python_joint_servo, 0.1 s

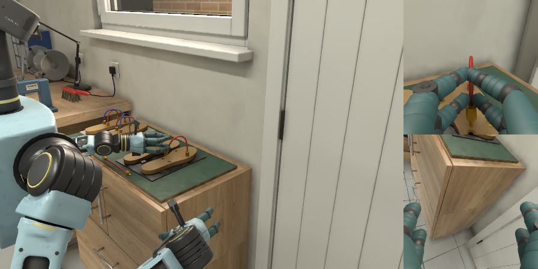R joints -40 17 34 141 -94 72 -172, 339 -234 70, 56 68 -48, 83 -41 38, 112, tips 19 -66 131, 19 66 131, -19 66 131, -19 -66 131. L joints 5 46 -22 112 23 -12 111, 581 187 102, 89 -45 -10, -45 -89 0, 0, tips 19 1 130, 19 -7 133, -19 -8 133, -19 9 133. Torso joints 626. Base. Camera -99 -772 599, 62 69 -37, 74 -67 -1
right.servo_j([-0.700, 0.304, 0.598, 2.458, -1.636, 1.259, -3.010])
right.gripper.move(0.112)
right.move_thumb(0.019, -0.066, 0.131)
right.move_index(0.019, 0.066, 0.131)
right.move_middle(-0.019, 0.066, 0.131)
right.move_ring(-0.019, -0.066, 0.131)
left.servo_j([0.085, 0.799, -0.384, 1.956, 0.401, -0.202, 1.940])
left.gripper.move(0.000)
left.move_thumb(0.019, 0.001, 0.130)
left.move_index(0.019, -0.007, 0.133)
left.move_middle(-0.019, -0.008, 0.133)
left.move_ring(-0.019, 0.009, 0.133)
torso.move(0.626)
base.move(0.000, 0.000, 0.000)

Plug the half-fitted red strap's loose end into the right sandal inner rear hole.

left.servo_j([0.078, 0.798, -0.381, 1.955, 0.399, -0.197, 1.939])
left.move_thumb(0.019, -0.033, 0.100)
left.move_index(0.019, 0.043, 0.077)
left.move_middle(-0.019, 0.043, 0.078)
left.move_ring(-0.019, -0.042, 0.078)
